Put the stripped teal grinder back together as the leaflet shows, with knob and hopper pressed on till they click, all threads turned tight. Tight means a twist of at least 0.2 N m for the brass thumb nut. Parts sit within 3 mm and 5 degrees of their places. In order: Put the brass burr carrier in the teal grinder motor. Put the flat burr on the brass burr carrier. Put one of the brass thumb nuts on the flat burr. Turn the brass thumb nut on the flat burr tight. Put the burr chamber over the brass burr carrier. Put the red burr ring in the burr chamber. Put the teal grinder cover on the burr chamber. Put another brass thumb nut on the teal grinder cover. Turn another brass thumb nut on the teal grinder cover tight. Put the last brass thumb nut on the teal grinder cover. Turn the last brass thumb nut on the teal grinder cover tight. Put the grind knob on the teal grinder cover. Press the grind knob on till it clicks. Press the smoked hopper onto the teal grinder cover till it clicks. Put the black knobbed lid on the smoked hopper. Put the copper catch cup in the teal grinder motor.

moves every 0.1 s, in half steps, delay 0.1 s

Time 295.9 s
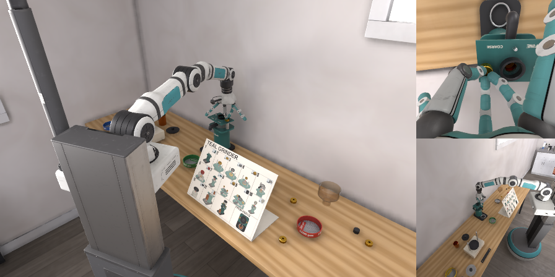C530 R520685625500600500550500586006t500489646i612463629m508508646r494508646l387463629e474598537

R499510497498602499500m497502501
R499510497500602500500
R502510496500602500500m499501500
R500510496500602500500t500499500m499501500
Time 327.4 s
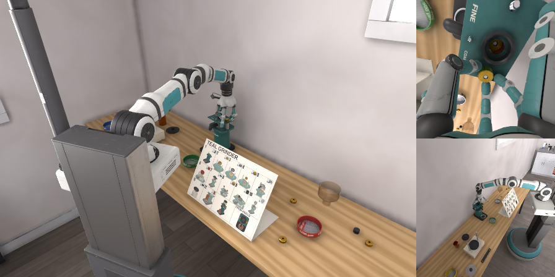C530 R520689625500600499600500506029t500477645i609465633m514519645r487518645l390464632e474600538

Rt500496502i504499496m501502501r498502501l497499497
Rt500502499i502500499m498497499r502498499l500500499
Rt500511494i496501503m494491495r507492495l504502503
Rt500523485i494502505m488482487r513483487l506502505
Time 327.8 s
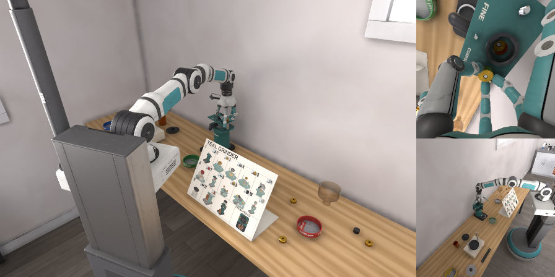C530 R520689625500600499599500514023t500480643i610464631m511516644r489515644l391464632e474599538

Rt500525482i494502505m487480484r514481484l506502505
R500500496t500525482i494502504m486479484r514480484l506502504
R500502496502504501500i494502504l506502504
R500500496502520501500i494502504l506502504
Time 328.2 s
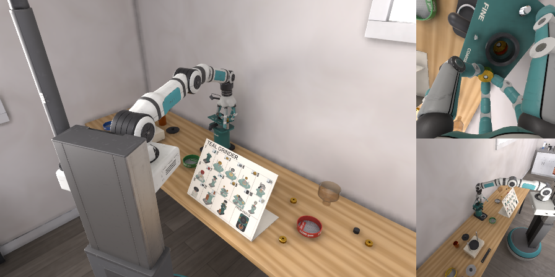C530 R520689625500600500599500514020t500482643i602467638m510515643r490514643l398467638e474600538

R499500497500536500500i493502504m487480485r514480485l507502504
R499502497500544500500i493502504l507502504
R499500497500546500500i494502504m484481485r511479486l507502504
R500500500500548500500i494502503r509479486
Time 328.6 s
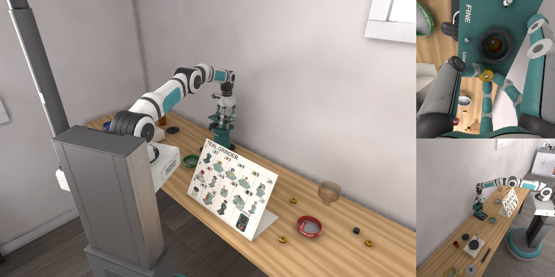C530 R520689624500600500599500483020t500482643i593470643m515512644r495516643l407470643e474599538

R500500500500544500500i496501502m480483484r507478486l504501502
R500500500500528500500t500525482i499500500m479484484r505477486
R502500501500512500500i499500500m478485484r504476486
hold
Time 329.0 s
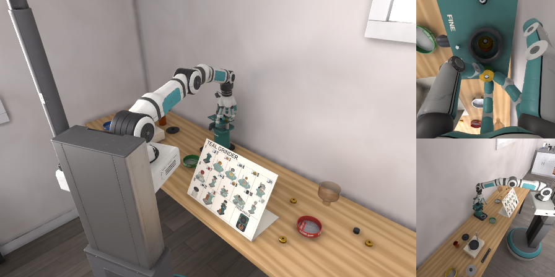C530 R519689625500600499593500464020t500482643i590471645m515512644r496517643l410471645e474600538

hold
R499498493500486500500t501525482m482486486r507474484
R499496493500472500500t501520487m488489490r509482488
R499496493500480500500t500507496m496496497r503493497
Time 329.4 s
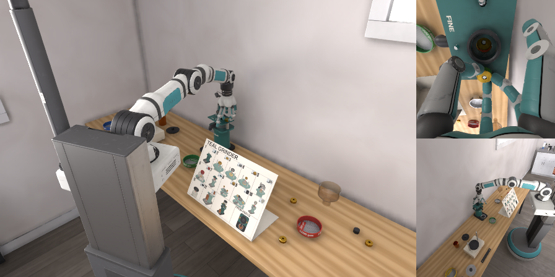C530 R520689626500600500596500473019t500482643i589471645m511512643r491516644l411471645e474600538

Rt500500499m501499500r501500500
Rt500499500m501500500r501501500
hold
Rt500500499m500500499r500501499
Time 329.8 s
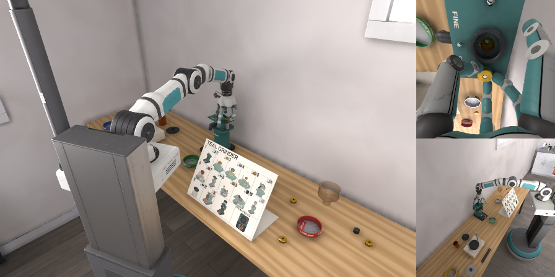C530 R520689625500600499597500475024t500479644i589471645m514514644r492518645l411471645e474600538

Rt500500499m500500499r499501499
hold
R500498496502496501500m499500499
R500498496502478501500
R500496496500458500500t500493504i524492484m500507503r494501503l477493484
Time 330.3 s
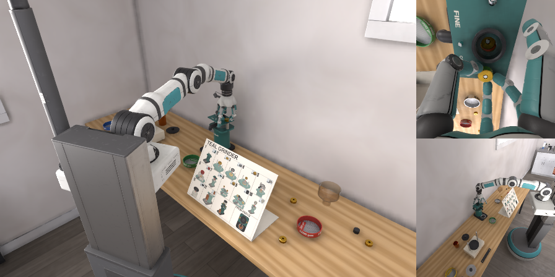C530 R520689625500600500598500478025t500479643i589471645m514514644r491519644l411471645e474599538

R499498497500450500500t500502499i522493486m496499499r499495499l479493486
R499498497500452500500t500515492i512497492m490489493r506487493l488496493
R499498497500470500500t500526484i498501502m485480486r513480486l503501503
Rt500519489i494502505m488484489r510485490l506502505
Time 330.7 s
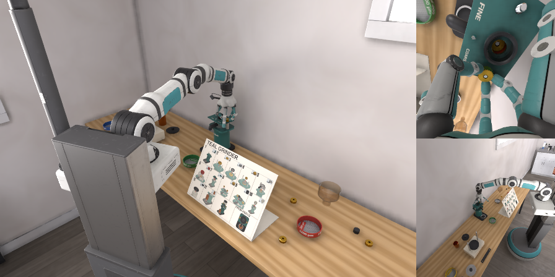C530 R520689625500600500599500513020t500481642i607465634m510515643r489514643l393465634e474600538

Rt500515491i494502505m492486491r510488492l506502505
Rt500517490m491484490r511487491l506502504
Rt500523484m488480485r514483486
Rt500524483i498500501m488479484r515482485l503501502
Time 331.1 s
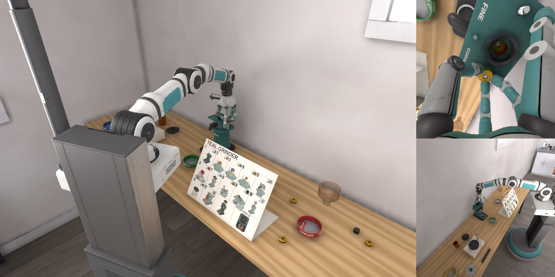C530 R520689625500600500599500514020t500481643i601467639m509515644r489514643l401468640e474600538

R500500496t500524483m487478484l504501502
R500502496500502500500
R500502496500518500500i497501502l504501502
R500502496500536500500i496502502r515482485l504502502
R500502496500546500500
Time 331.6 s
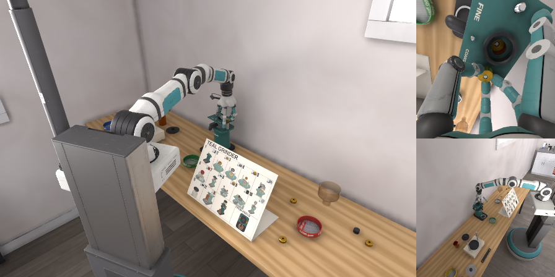C530 R520689625500600500600500504019t500482642i599468641m510514644r491514643l405469643e474600538

R499500497500548500500i497501502r512481485l504501502
R499500497500548500500i495501502m483481483r510480486l504501502
R498500499500544500500
R500500500500528500500i497501501m479483483r506478486
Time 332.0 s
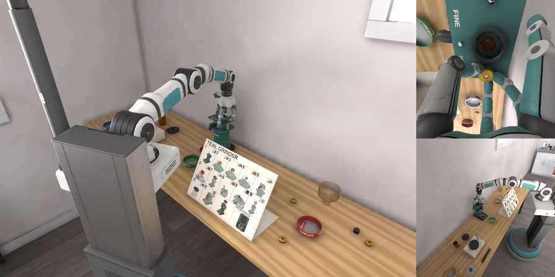C530 R520689625500600499595500467020t500482642i592470644m516511644r496517642l410471645e474600538

Ri497501501m478484483
hold
Rm482486485r507476485
R497500492500500500500
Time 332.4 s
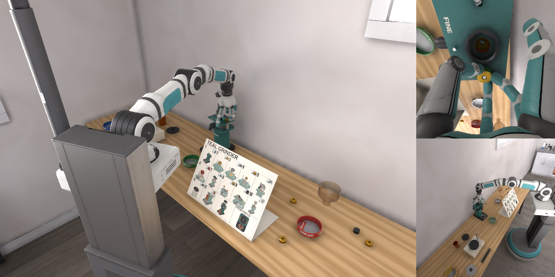C530 R520689626500600499593500463019t500482642i589471645m512510643r494517643l411471645e474601538

R497498492500486500500
R499496493500474500500t500519488m487488490r508483490
R499496493499480502500t500507497m495496497r502493497
Rt500500499m501499500r501500500
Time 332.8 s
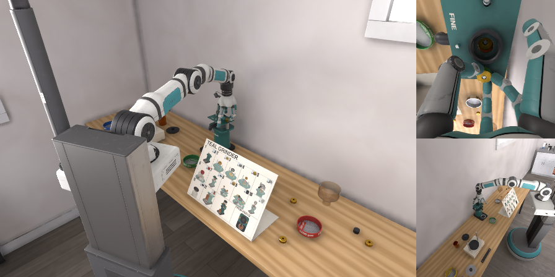C530 R520689626500600500597500474019t500481643i589471645m511511643r492516644l411471645e474600538

Rt500500499m501499499r501501499
Rt500500499m501500499
R498498495t500500499r500501499
R498498495502496501500i502499499m500501499r499501500l498500499
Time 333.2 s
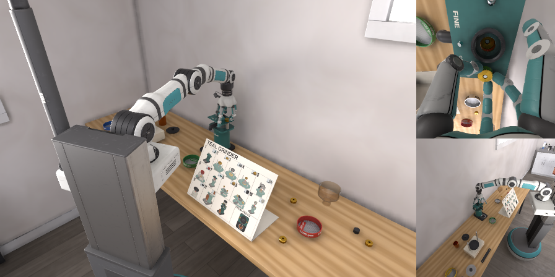C530 R520689625500600499597500475024t500479643i589471645m514513644r493518644l411471645e474600538

R500498496502476501500m499500499
R500494496500458500500r499500500
R499482497500468500500t500500501
R499470497
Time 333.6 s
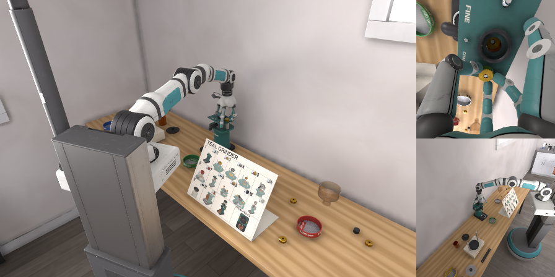C530 R520689625500600499600500495025t500479642i591470644m515514644r492519644l409471645e474600538

R504470491i501500499l499499499
R509476482t500495503i522493485m501508503r493503503l478492485
R519480469500496500500t500495503i518495489m502508503l484494490
R529482456500492500500i514496490m502507503l487496491
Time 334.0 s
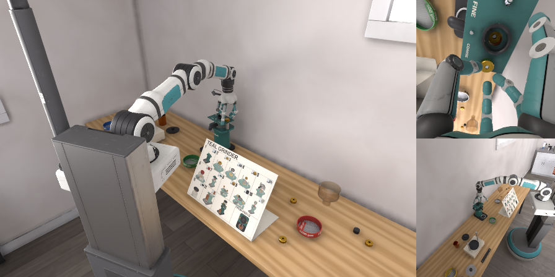C530 R521683623499600500600501497030t500476645i602466637m514517645r488520645l398467638e474595537

R540484439500490500500i507498494l493498494
R548484427500486500500
R553488418500484500500
R557492415500484500500
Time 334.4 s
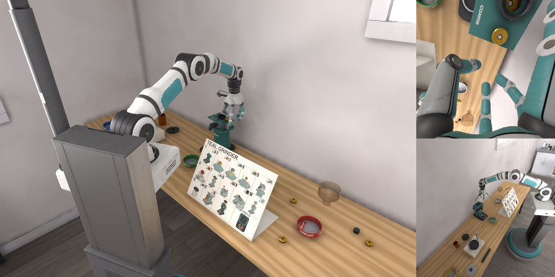C530 R530680610500600500600500507036t500474646i612464630m516521647r485521646l388464630e477583531

R559500414500484500500l499500499
R559506416500484500500
R556514417498486499500
R554518421498488499500
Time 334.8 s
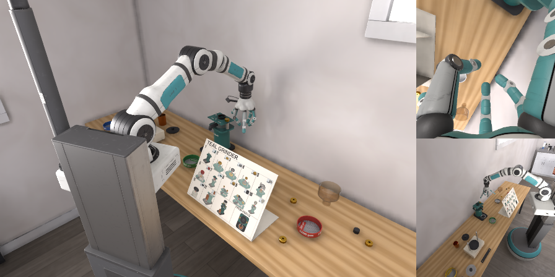C530 R544682590500600500598500520037t500474646i613463629m516521647r485522646l387464629e485574520

R545514428
R531510435
R521504450
R513500464
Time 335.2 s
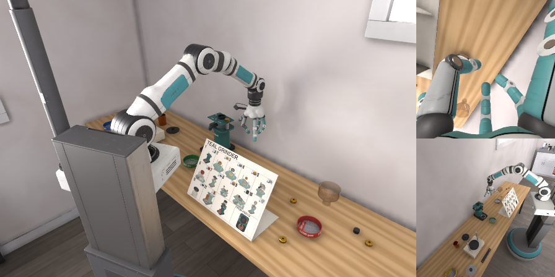C530 R552684577499600500597501522037t500474646i613463629m516521647r485522646l387464629e488572515

R506498481
R501500492
hold
R498498499
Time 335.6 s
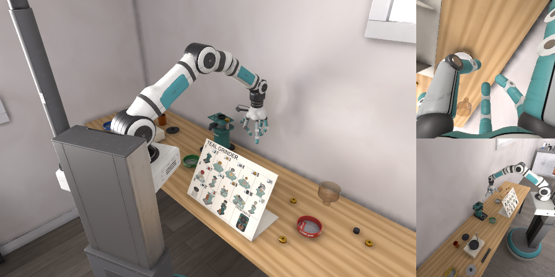C530 R553685574500600499597500522037t500474646i613463629m516521647r485522646l387464629e489570513

hold
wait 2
R497496501
hold
hold
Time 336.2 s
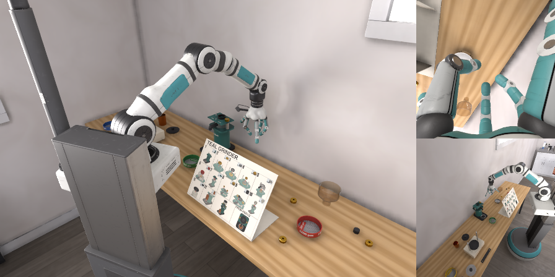C530 R553684574500600499597500522037t500474646i613463629m516521647r485522646l387464629e489570514

hold
B499498500
B496492500
B493484500
B489475500
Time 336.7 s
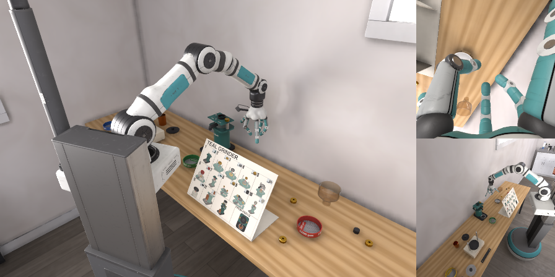C530 R554684573500600499597500522037t500474646i613463629m516521647r485522646l387464629e492570511

B485467500
R502500494 B482460500
B480455500
B478452500
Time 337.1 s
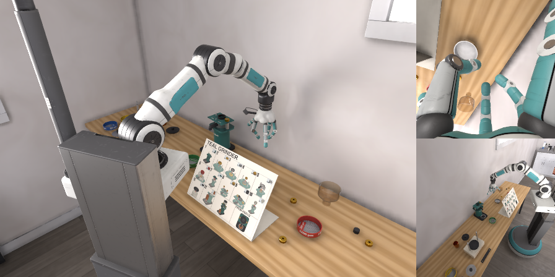C530 R564684562500600499597500522037t500474646i613463629m516521647r485522646l387464629e500570502

B477449500
B476449500
B477449500
B478452500
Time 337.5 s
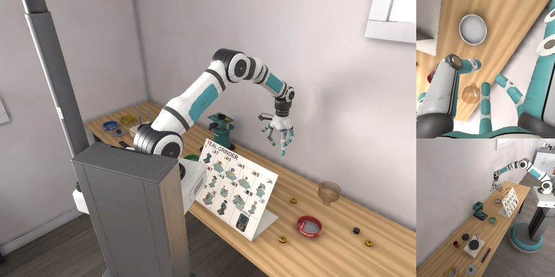C530 R580684545500600499597500522037t500474646i613463629m516521647r485522646l387464629e516570484

B480456500
B482461500
B486467500
B489475500
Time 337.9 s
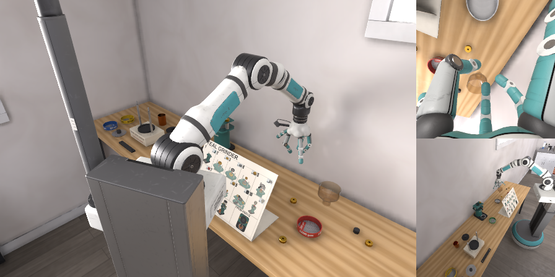C530 R595684529500600500597501522037t500474646i613463629m516521647r485522646l387464629e531570469

B492483500
hold
hold
hold
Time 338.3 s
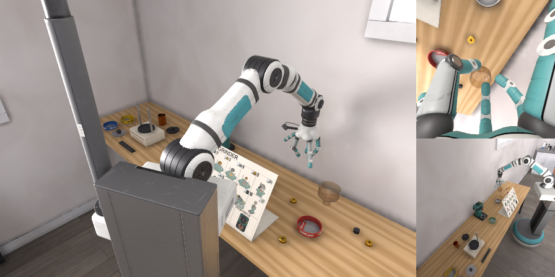C530 R601684522499600500597501522037t500474646i613463629m516521647r485522646l387464629e537570462

hold
hold
hold
hold
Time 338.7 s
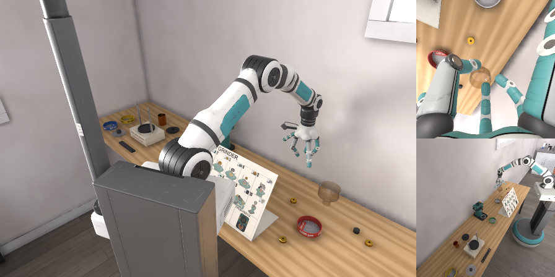C530 R600684523500600499597500522037t500474646i613463629m516521647r485522646l387464629e536570462

hold
hold
R509508484
R519520469
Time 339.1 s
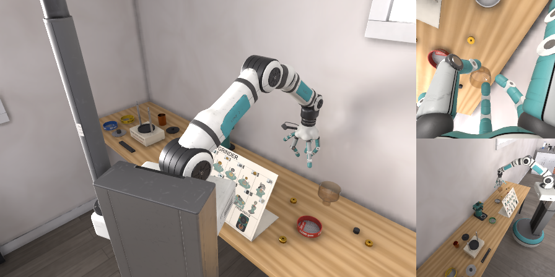C530 R601685522500600499597500522037t500474646i613463629m516521647r485522646l387464629e537570462

R529530451
R536536439
R545542428
R548548420
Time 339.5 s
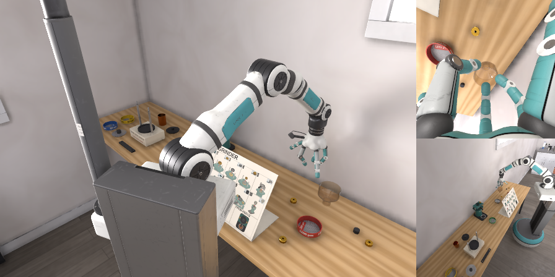C530 R608692512500600499597501522037t500474646i613463629m516521647r485522646l387464629e541572459

R550548417501498498500
R550546417501496498500
R550546417500490500500
R551546417500482500500
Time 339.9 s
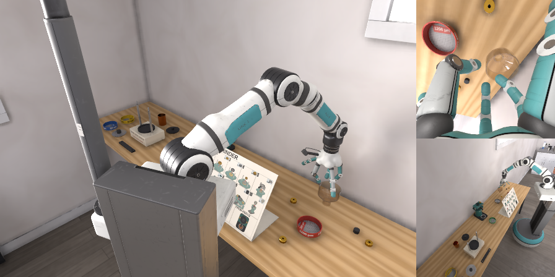C530 R619703494500600500597500525037t500474646i613463629m516521647r485522646l387464629e549577452

R551546417501478498500
R551546417501478498500
R551544417500478500500
R551542417498480499500
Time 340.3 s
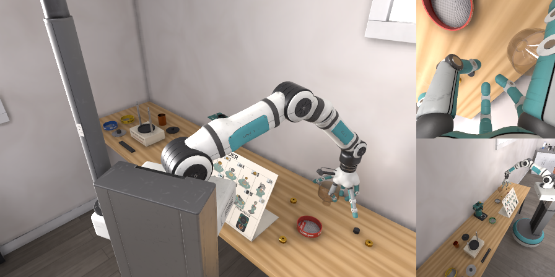C530 R632714474499600500591501542037t500474646i613463629m516521647r485522646l387464629e559589442

R551542419499482497500
R551544419501484498500
R547542422
R545540428
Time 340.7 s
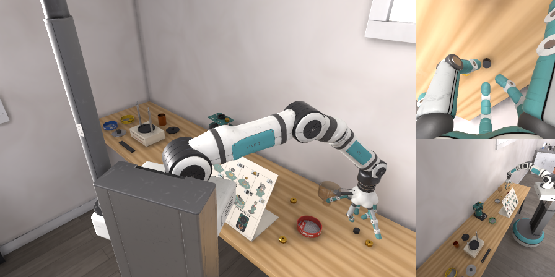C530 R642723459499600500586500551037t500474646i613463629m516521647r485522646l387464629e563598436

R538534440
R528530453
R517522470
R506518485
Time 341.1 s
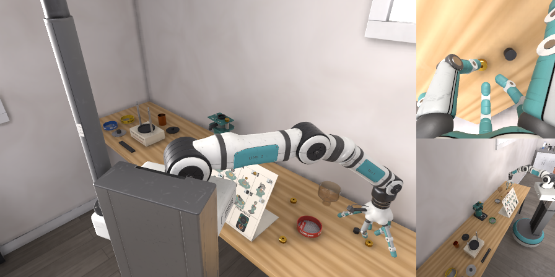C530 R650731447499600500586500551037t500474646i613463629m516521647r485522646l387464629e567612428

R500508494
hold
R498498499
hold
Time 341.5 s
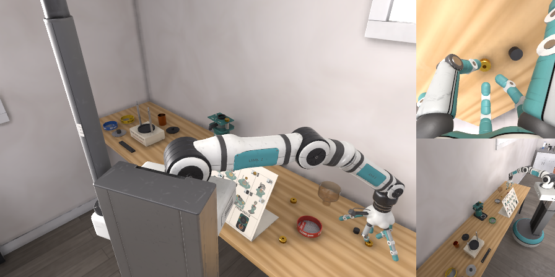C530 R651733446500600500586500551037t500474646i613463629m516521647r485522646l387464629e567616427

R498500499500498500500
R497516497
R498534495
R497538497
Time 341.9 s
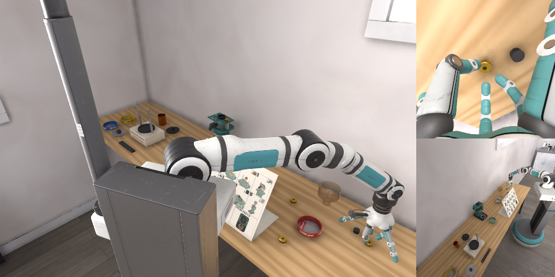C530 R651737445499600500585500552037t500474646i613463629m516521647r485522646l387464629e566620427

R498532499
R498518499
hold
hold
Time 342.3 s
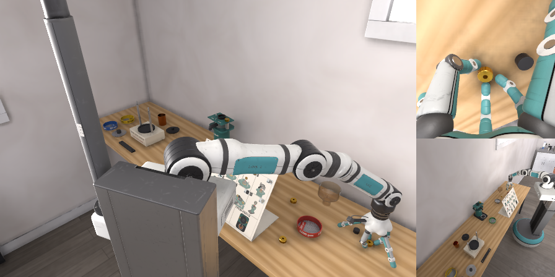C530 R651742445500600500585500552037t500474646i613463629m516521647r485521646l387464629e566626427

Rt500502500m499499500r500499500
Rt500505500m497496500r502496500
hold
Rt500505500m497496500r503496500
Rt500505500m497496500r503496500
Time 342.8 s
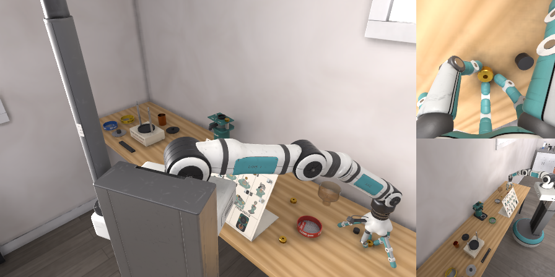C530 R651742445500600500585500552029t500478647i613463629m513518647r487518646l387464629e566626427

Rm497496500r503496500
Rt500502499m498498499r501498499
R496498498t500508495i496501504m496494496r504495496l504501504
Rt500513492i494502505m493490493r507491493l506502505
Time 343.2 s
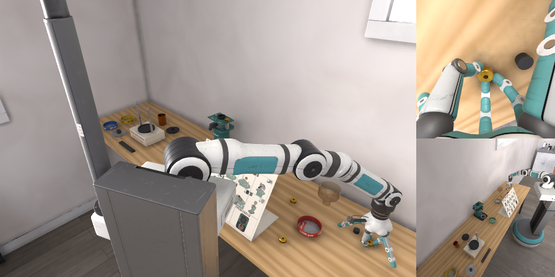C530 R651742445500600500585500552024t500480647i613463629m512516647r488516647l387464629e566626427

Rt500514492i494502505m493490493r507490493l506502505
R498494499i494502505m493489493r507490494l506502505
R498482499i494502505l506502505
R497470503i494502505m493490494l506502505
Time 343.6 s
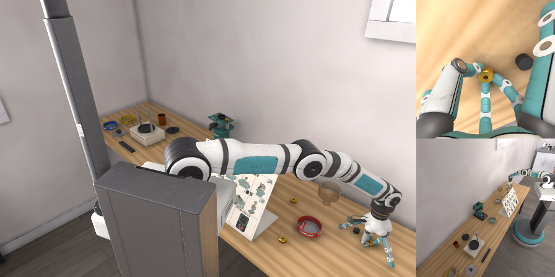C530 R651742445500600500585500552021t500482646i606465635m511515646r489515645l394466635e566626427

R490466513i494502504l506502504
R480466527i494502504l505501503
R472460542i495502503l503501502
R466452557i494502503l504501503
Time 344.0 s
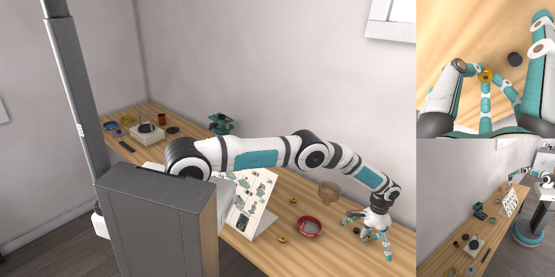C530 R649735449500600500585500552021t500482646i598468641m511515646r489515646l402468641e566613430

R457446567
R452442575i495501502l501501501
R450440579i495501502l497499498
R452442580
